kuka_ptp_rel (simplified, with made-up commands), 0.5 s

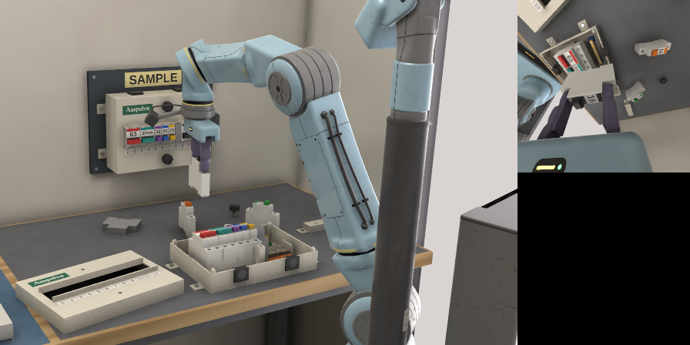R joints -20 20 -33 84 -18 95 72, 542 -34 214, 1 0 -100, 91 -42 1, 44. Torso joints 393. Base. Camera -511 980 621, 63 -72 -28, -75 -66 4

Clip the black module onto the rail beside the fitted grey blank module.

PTP_REL {A1 6.07, A2 -8.58, A3 -2.16, A4 19.39, A5 2.08, A6 -15.28, A7 -11.14}
GRIP(34.4)
